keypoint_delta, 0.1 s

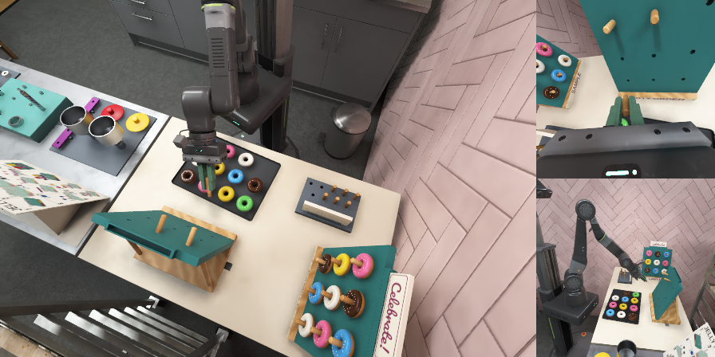R -174 668 282, 1 71 -70, -96 21 20, 12. Base. Camera 888, -1 91 41, 100 1 0

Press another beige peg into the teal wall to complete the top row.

R463496502466479482489472479 B500500500
